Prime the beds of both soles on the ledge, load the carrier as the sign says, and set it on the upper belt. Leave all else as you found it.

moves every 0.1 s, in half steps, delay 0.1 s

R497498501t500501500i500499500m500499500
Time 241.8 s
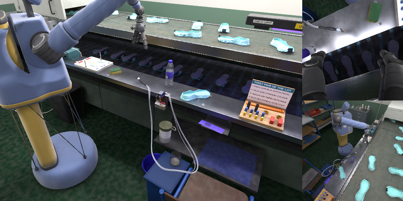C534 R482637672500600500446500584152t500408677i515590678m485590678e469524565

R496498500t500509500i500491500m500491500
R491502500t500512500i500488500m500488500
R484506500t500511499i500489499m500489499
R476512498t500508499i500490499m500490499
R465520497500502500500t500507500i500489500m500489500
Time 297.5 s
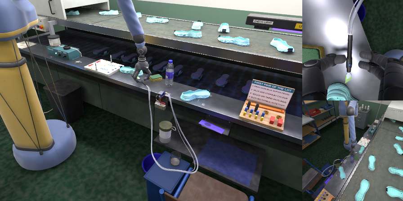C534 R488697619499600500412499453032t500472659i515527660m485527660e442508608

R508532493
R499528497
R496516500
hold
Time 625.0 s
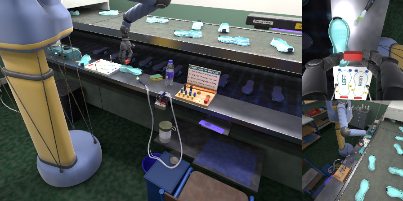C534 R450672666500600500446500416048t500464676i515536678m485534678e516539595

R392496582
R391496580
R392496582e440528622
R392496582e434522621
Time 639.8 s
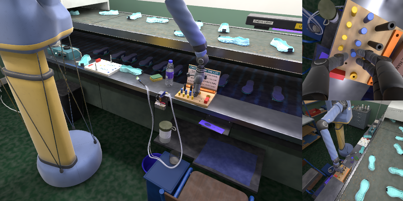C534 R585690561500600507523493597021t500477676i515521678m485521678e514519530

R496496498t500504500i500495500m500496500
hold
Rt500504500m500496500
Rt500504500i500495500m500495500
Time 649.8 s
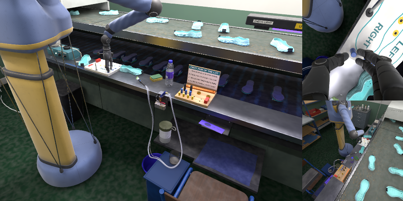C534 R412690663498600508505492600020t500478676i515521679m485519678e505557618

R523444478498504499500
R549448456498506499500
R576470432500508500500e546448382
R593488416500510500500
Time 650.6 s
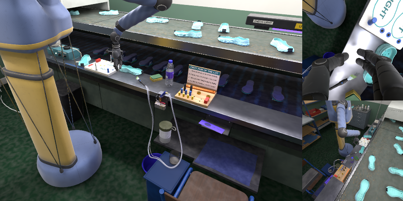C534 R438679640499600508515493599020t500478676i515521679m485520678e517540579

R598496419501512498500
R600496420500512500500
R602496421500512500500
R602496421500510500500
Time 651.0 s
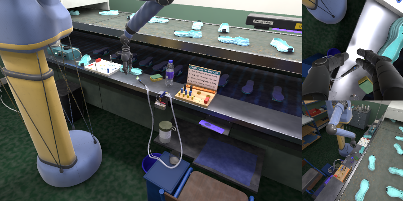C534 R459678623499600508524493597020t500478676i515521679m485520678e518528549

R603498424500510500500
R604498426498512499500
R604498429499512497500e475458420
R607498428501512498500e475462425
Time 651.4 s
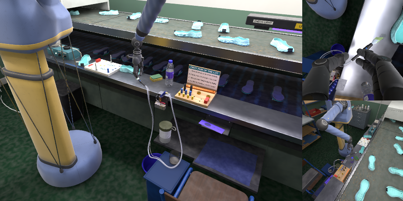C534 R481678607500600507532493595020t500478676i515521679m485520678e513516528

R609498434501512498500e477470437
R610498435500512500500e480474453
R611500437500512500500e483478464
R613500438498512499500e487484473
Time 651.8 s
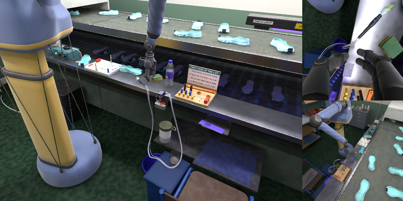C534 R505678592501600507540493591020t500478676i515521679m485520678e508509515

R612498440499510497500e492490482
R611498442499510497500e493494487
R613498438501512498500
R611500437500512500500
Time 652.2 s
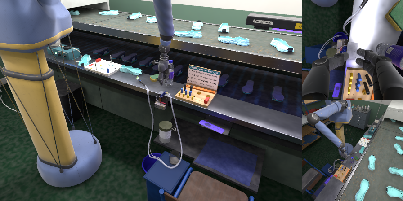C534 R529678579501600507547493588020t500478676i515521679m485520678e506506509

R615496439499512497500
R612500440499512497500
R611500442499512497500
R606498444498510499500e513522526
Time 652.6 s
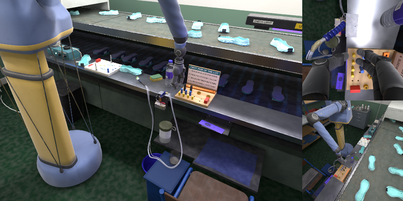C534 R554679565502600507555493583020t500478676i515521679m485520678e506505510

R599498447498510499500
R581504455499508497500
R559514466499506497500
R535520478
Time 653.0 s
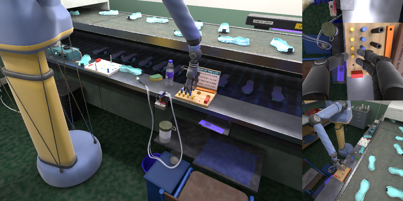C534 R575679554502600507560494579020t500478676i515521679m485520678e508509514

R514520492
R501512498
hold
hold
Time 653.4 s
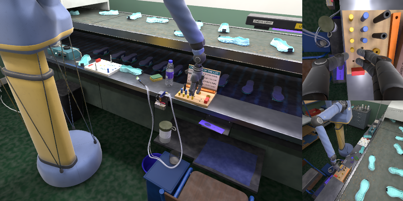C534 R580684551502600506561494579020t500478676i515521679m485520678e510512519

hold
hold
hold
R496498500
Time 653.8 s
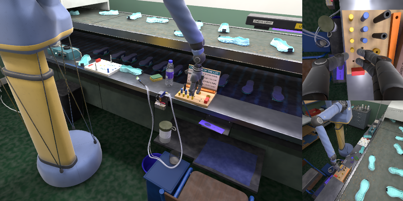C534 R580684551503600506561493579020t500478676i515521679m485520678e510512519

hold
hold
hold
R497506501500502500500
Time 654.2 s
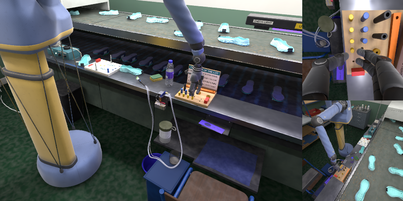C534 R579684552503600506561493579020t500478676i515521679m485520678e510512519

R496516498
R496528498
R496532495502500501500
R496524498
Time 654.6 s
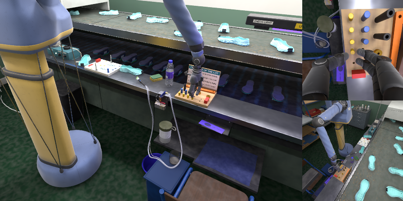C534 R579688552503600506562494578020t500478676i515521679m485520678e511514521

R496514498
hold
hold
hold
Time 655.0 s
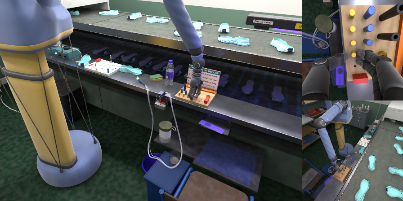C534 R579692551502600507562493578020t500478676i515521679m485520678e512516524

hold
hold
hold
hold
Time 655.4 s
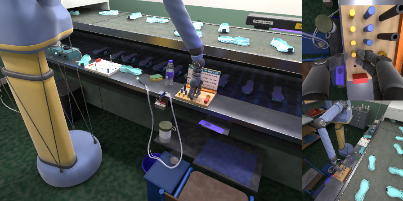C534 R579692551502600507562493578020t500478676i515521679m485520678e512516524

hold
hold
hold
hold
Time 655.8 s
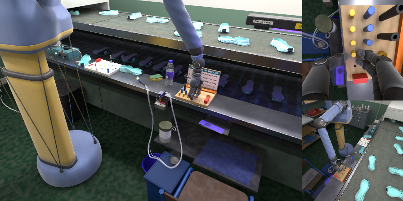C534 R579692551502600507562493578020t500478676i515521679m485520678e512516524

Rt500504500i500494499m500496500
hold
Ri500494500m500496501
Rt500504500i500495500m500496500
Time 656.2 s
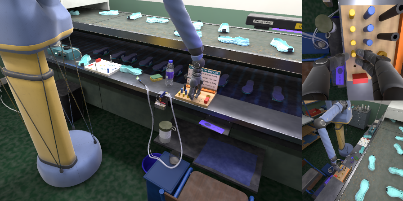C534 R579692551502600507562493578014t500481676i515517678m485518678e512516524

Ri500495500m500495500
Rt500504501i500495500m500494500
Rt500498501i500500499m500495500
Rt500498500i500500499m500495500
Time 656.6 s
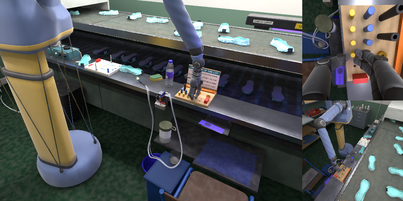C534 R579692551502600507562493578007t500484677i515514679m485513678e512516524

Rt500503499i500496499m500499499
Rt500507498i500494499m500498499
Rt500510497i500492498m500497498
Ri500491497m500496498
